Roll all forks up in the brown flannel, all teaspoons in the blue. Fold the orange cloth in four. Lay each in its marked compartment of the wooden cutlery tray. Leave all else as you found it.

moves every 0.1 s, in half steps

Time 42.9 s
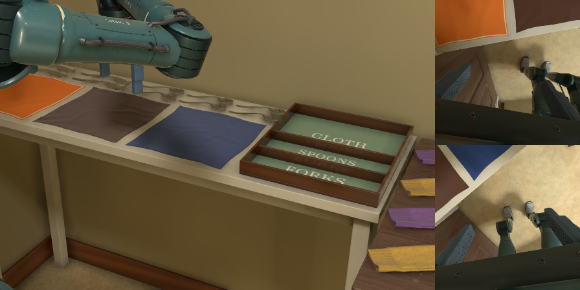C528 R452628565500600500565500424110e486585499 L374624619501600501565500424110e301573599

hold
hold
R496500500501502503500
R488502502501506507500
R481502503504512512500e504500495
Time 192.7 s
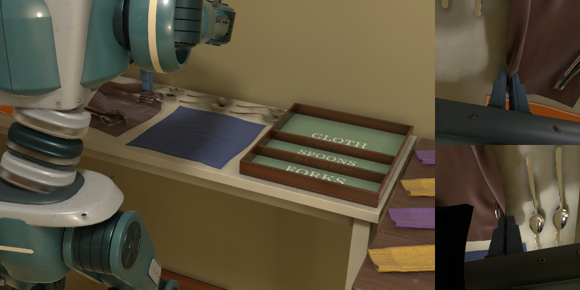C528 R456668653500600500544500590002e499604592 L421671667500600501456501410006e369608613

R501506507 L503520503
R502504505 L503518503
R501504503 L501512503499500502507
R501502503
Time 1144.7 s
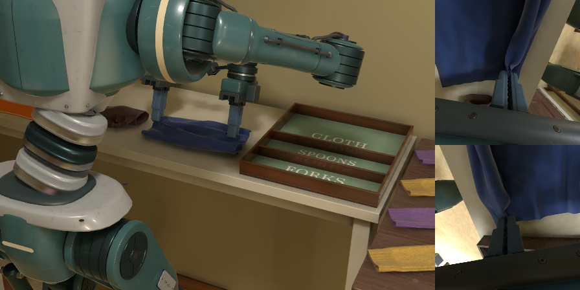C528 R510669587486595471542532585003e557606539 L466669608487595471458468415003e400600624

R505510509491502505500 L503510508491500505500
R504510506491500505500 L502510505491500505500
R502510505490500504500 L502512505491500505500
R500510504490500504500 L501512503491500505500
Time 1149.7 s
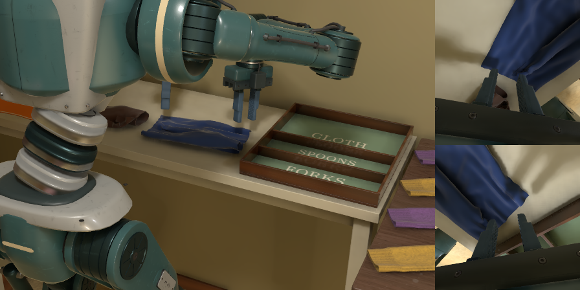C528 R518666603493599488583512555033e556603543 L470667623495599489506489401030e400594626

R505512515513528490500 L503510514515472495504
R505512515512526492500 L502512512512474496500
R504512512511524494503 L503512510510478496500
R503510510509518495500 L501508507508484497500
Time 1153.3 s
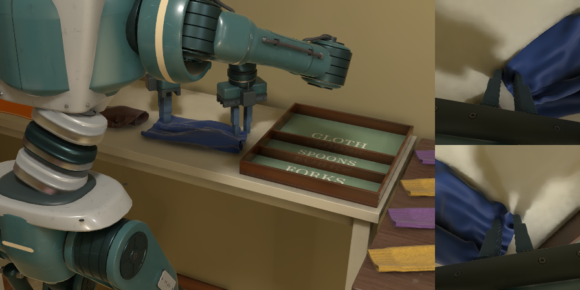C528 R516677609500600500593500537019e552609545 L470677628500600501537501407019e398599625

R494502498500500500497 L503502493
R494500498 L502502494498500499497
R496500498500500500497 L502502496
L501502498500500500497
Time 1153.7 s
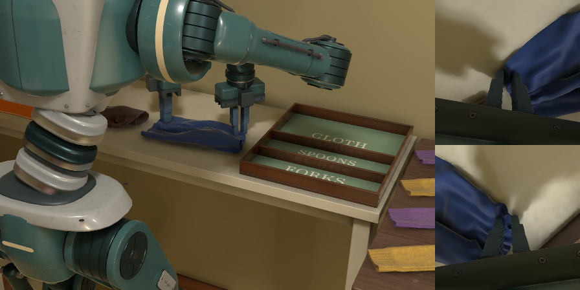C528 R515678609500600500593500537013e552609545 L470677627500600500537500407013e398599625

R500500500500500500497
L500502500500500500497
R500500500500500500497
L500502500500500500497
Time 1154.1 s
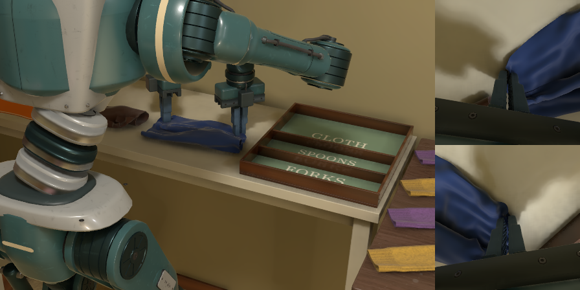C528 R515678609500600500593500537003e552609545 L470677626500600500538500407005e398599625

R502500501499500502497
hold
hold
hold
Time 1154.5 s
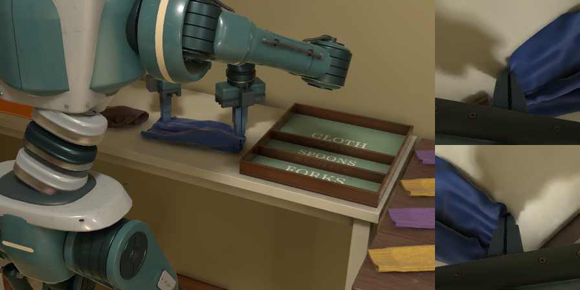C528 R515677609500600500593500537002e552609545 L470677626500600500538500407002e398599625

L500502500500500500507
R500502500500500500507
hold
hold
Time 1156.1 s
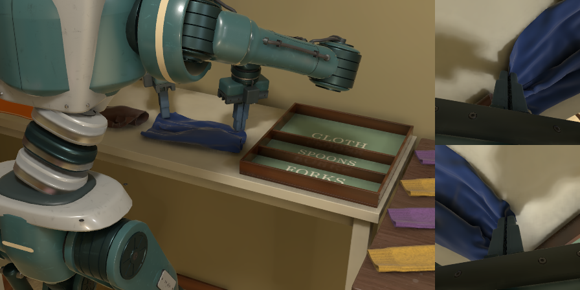C528 R515674608491599505589505545002e556608539 L470674625509600497525495403002e392598626

R496482494510486513500 L498482495496520488500
R496482494508486512500 L499484493496518488500
R496484494507486509500 L499486493496516488500
R498488495508486507500 L497488492498516488500
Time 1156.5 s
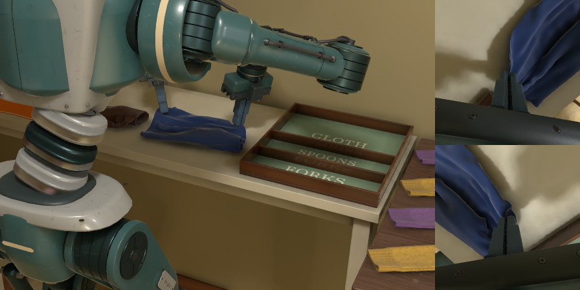C528 R514669606481598511582510556002e559607534 L469670624518598492509490401002e386597627

R497488492507486509500 L497488492498516488500
R496488490508488507500 L497488492498514488500
R494488489510488508500 L496488490499514487500
R494488489510486506500 L496490490499514487500
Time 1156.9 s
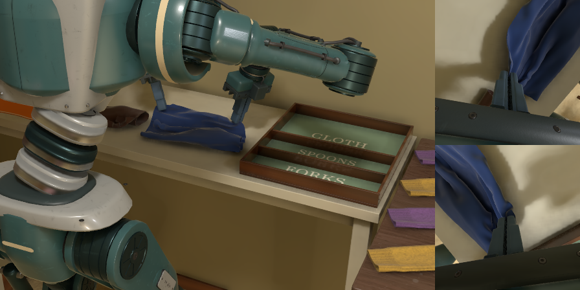C528 R513667604474595515575511565002e561606529 L469667622526596489496489401002e381598626

R494488489508486506500 L496490490500514489500
R494490489508486506500 L494492489502514490500
R494492489509484504500 L495492487502514490500
R495494487508484501500 L495494487504516491500
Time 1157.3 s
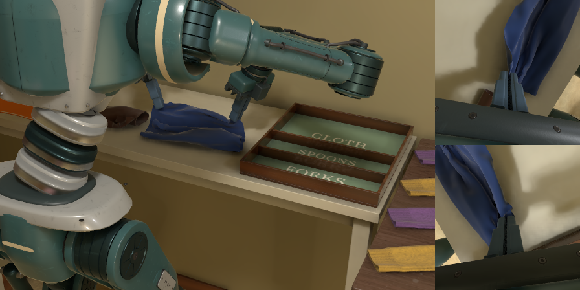C528 R512664602468593518567508574002e562605525 L467665619533594487485491402002e376598626

R493492486509486499500 L495494487506516492500e485492500
R493492486509486499500 L495494487506516492500
R493494486509484499500 L495494487505516493500
R493496486509484499500 L493496486507516494500
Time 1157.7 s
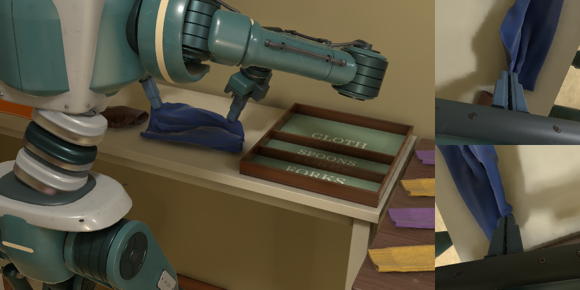C528 R510663599467592521559503580002e563604521 L466664617536592486474496404002e373597626

R493496486509484499500 L493496486507516492500
R493496486510484497500 L495496487507518492500
R493496486510484497500e506488485 L495498487509518493500
R495498487510482497500 L493498486509520493500
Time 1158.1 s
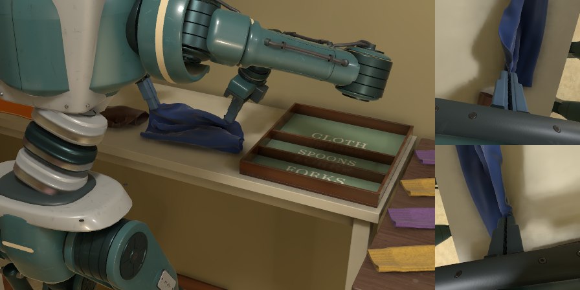C528 R508662596465591524548495588002e564603518 L465663614540591487460505409002e370597625

R495500487510478496500 L493500486509522493500
R493502486512476492500 L495502487512522496500
R493502486512476487500 L494504489518524499500
R495504487513474484500 L494504489520528499500
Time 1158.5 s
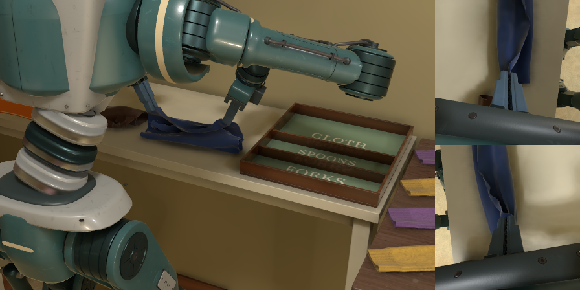C528 R507662593467591526531485594002e565602515 L463663611541591490445515418002e368597625

R495504487512472481500 L494504489522528500500
R495504487513472479500 L495506487525526502500
R494504489513474479500 L496506490524526504500
R494506489511476479500 L496506490524524505500
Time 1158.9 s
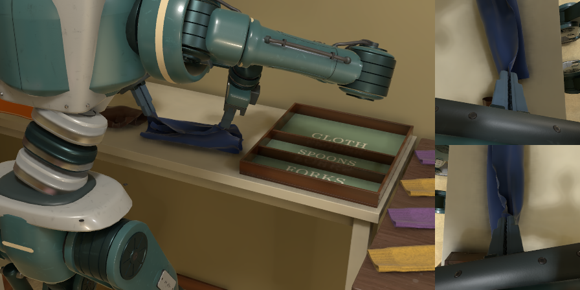C528 R506663590475592529508472596002e565602515 L462664608538593498429528435002e370596626

R496506490508478480500 L496506490522522505500
R496506490508482480500 L495506491522520505500
R495506491506484479500 L495508491521516506500e524490505
R495508491507484477500 L495510491522514509500e533492505
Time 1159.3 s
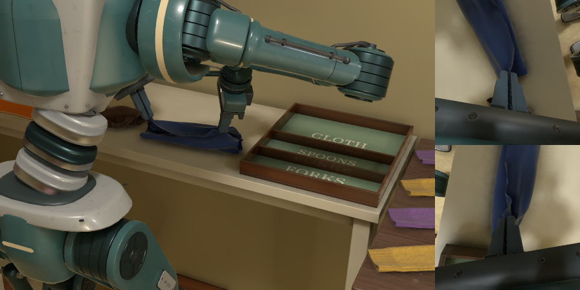C528 R505664588486594532489467594002e564603516 L461666606534594508419534452002e375594627

R495508491508484475500 L495510491524514510500
R494510489509486473500 L496510490526514511500
R494510489508488475500 L495510491526514511500
R497508492507490477500 L495510491522512509500
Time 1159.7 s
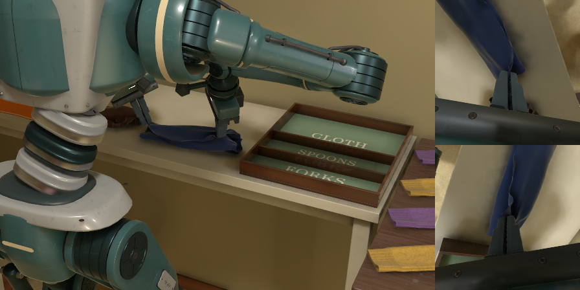C528 R503667585500593537472465589002e563606520 L460668604528593523412535468002e383595627

R496506494506492479500 L496508494519510506500
R498506495504494484500 L498506495516506504500
R499504497502496490500 L499504497509504504500
L501502498
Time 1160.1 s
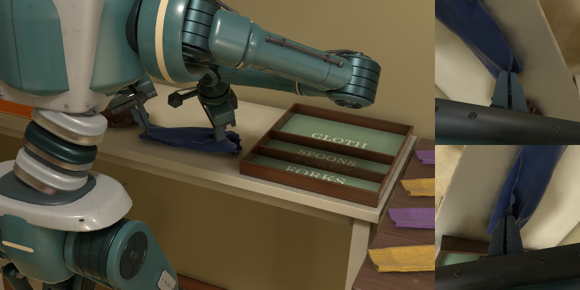C528 R503668584510591540463466586002e561609523 L460670603526591532409534477002e388596627

hold
hold
hold
hold
R499502497501498498500 L497502497502500501500
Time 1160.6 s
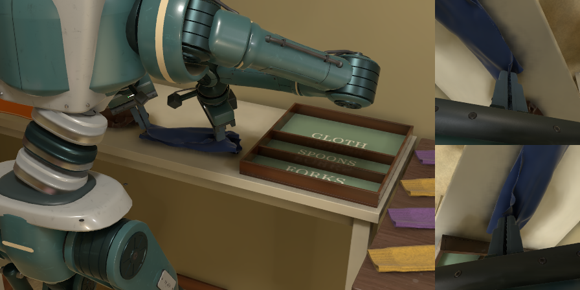C528 R503668584510591540463466586002e561609523 L460670603526591532409534477002e388596627

R499504493 L496504494504502502500
R496506490500498496500 L495506491503502503500
R495508487500498496500 L495508491503502503500
R493510486500498496500 L493510491503502503500
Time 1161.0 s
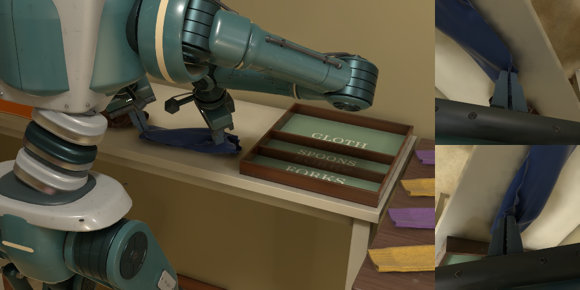C528 R502669582512591541460467586002e561610523 L459671601524591534408533479002e389597627

R495512485500500496500 L495510491505502504500
R496512488498500495500 L497512492503500503500
R497514490496500494500 L497512492502498505500
R496516490495502496500 L496512494501498507500
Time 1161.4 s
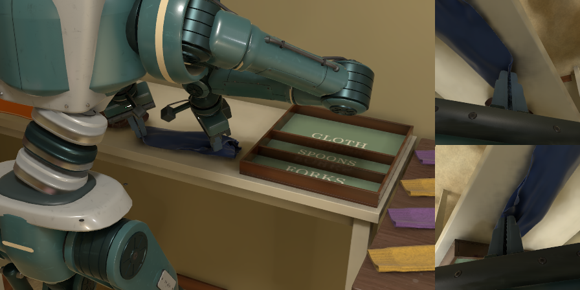C528 R501672579516591539459470586002e559613524 L458674599521591536407530479002e392599626

R496516490497502497500 L496512494
R499512493497502497500 L498510495500498504500
R499508497 L499506497
R498504499
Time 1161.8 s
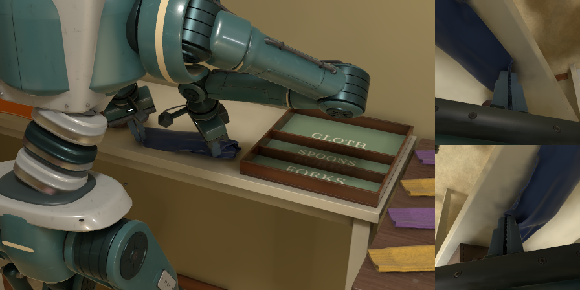C528 R501675578518591537460472587002e558615525 L457676598518591537406527478002e394600625

hold
hold
R501500498500500500510 L498500499500500500510
hold
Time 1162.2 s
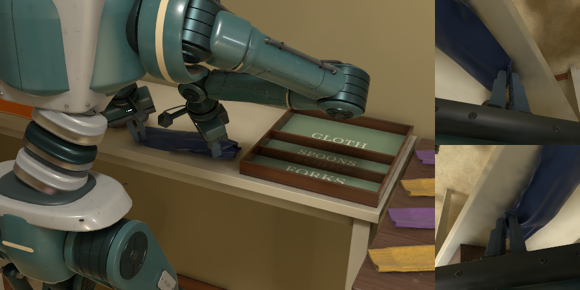C528 R501675578518591537460472587011e558615525 L457676598518591537406528478011e394600625

R502500496 L498500499
R502498496 L496498498
R500490494497502501500 L494488498497498501500
R499478493497504503503 L493478495496496500500
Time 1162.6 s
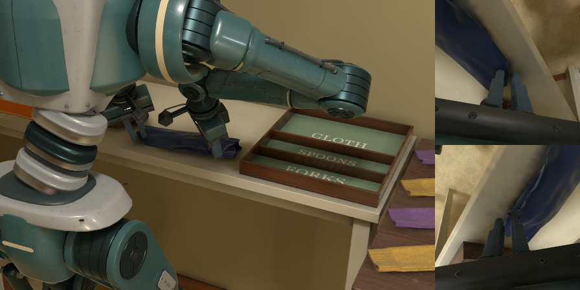C528 R501673577517592536461473588015e558614524 L456674598518592536407527477012e394600626

R497468492495506507500 L493470495493494501500
R499464491493508506500e508480507 L493466495491492501503
R499468493494508504500 L493470495493494501500
R498476495497504503500 L495476496496496500500
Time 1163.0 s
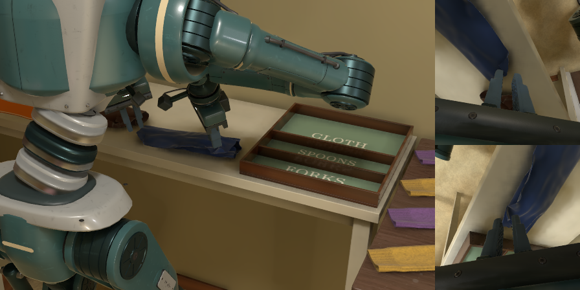C528 R500667575516594532466475591015e560611526 L455668597516594532407525472015e391596627

R499488497498502504500 L499488497
hold
R500500500
L500500500
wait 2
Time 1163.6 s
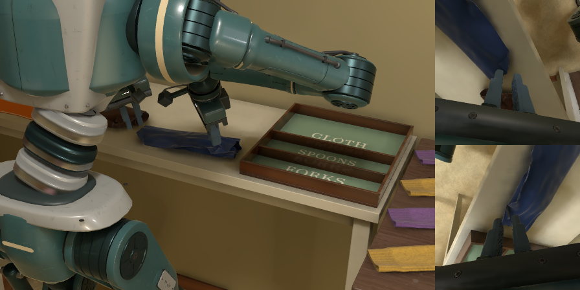C528 R500665575515594531468475591015e560610525 L455666596516594531408525470015e391596627

R495498507497502501508 L493496506497496501507
R490494513497506503515 L486494514494492500514
R482490523496512505500 L474490526491488501500
R473486530494518508509 L464486535489484500508
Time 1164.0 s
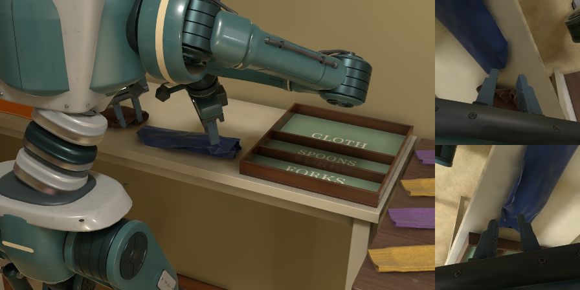C528 R498664577514595528473476593030e558611530 L451665599513595528410523464029e385594627

R467484538491522511500 L454482544487480501500
R462482545491522511507 L447482550485476500506
R459484548491524511500 L446482553485474500500
R459486548489526511507 L444484553485476500507e423472483
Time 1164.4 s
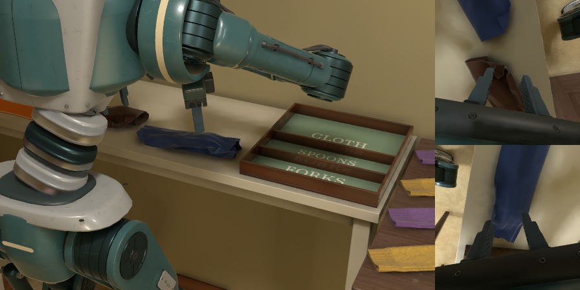C528 R490660587510598519491482598043e551614542 L440661610509598519417519447043e367589626

R460488546492524510500 L445488551487476501500
R460492544494522508504 L447492550488478502505
R458498543493520506500 L451498547490480503500
R458504545493520506505 L451504547492480503505
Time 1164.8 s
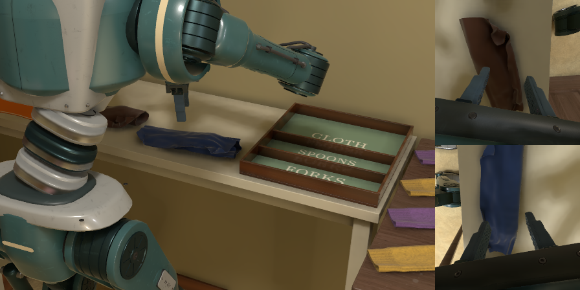C528 R480658597506599511510488599054e542616554 L428659621506599511427512432055e352586621

R454508548495520507500 L446508547492478503500
R449512550495522507505 L444510548492478503505
R446514552494522504500 L443514550493478501500
R446516552494520504505 L442516552493478501505
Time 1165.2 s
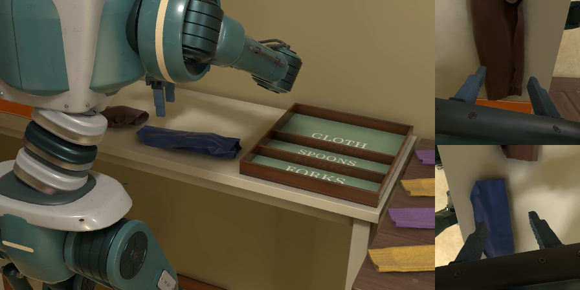C528 R469661608503600505526494596064e529619563 L416661632503600506440507421065e343585616

R450516549496520505500 L444514548494480504500
R453516546497518503505 L449514544495482502505
R459514542498516504500 L456514538495484502500
R464512535498514504505 L463512532495486502505e492496494
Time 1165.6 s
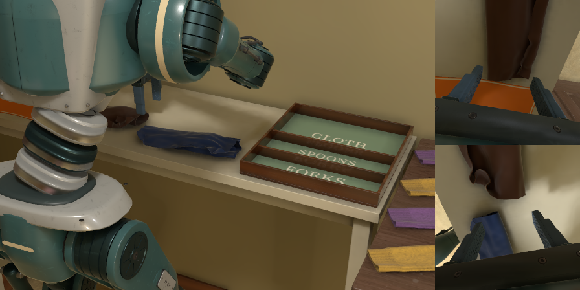C528 R459664618501600501540499592074e516619570 L404665641501600501451502413075e338586613

R475510524499510502500 L474508522497490501500e493496495
R485506515 L483504515e495500496
R493502506500502500500 L491502507499498502500e498498499
R499500502
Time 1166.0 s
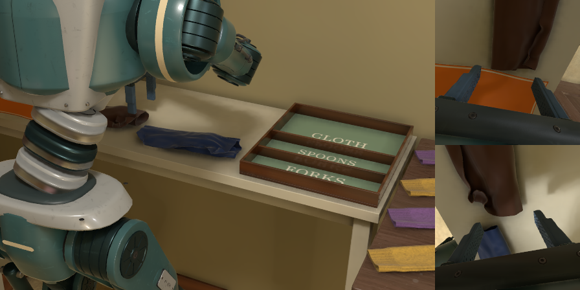C528 R455666621500600500544500590079e511619572 L400666645500600500456500410080e337585612

L502500501
hold
R500502500500500500497 L500502500500500500497
R499506502 L499506502502500501500
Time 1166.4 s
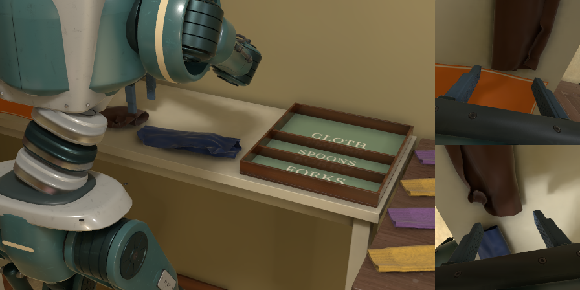C528 R455666621500600500544500590076e511619572 L400666645500600500456500410077e337585612

R499510502499498497500 L501510503503498503497
R498516504496498494500 L502516505504496506500
R498522506497498492496 L501522507503496508500
R498524504497498492500 L500522504504496506500
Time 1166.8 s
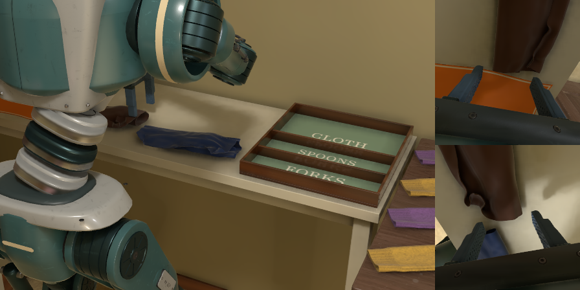C528 R455669622504600498543500590072e508619573 L400669646496600502458500409074e340587614

R497522501498498495500 L501522503502498505500
R499520502498498495500 L501522503502498505500
R499520502 L502520501503498503497
R499520502499498497500 L500518500501498503500
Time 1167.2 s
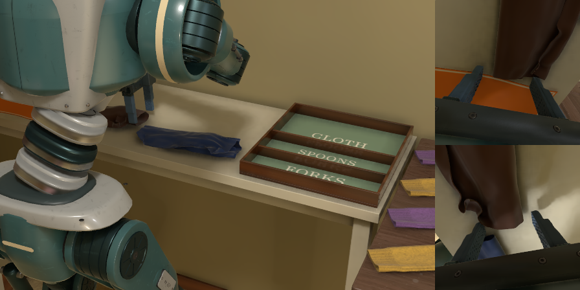C528 R454674623508600496542500591072e505619573 L401674647492600504460501408071e342589616

R502518501499498497500 L500518500501498503500
R502514501 L500514500
R500508500 L500508500
R498504499498500499500 L500504500
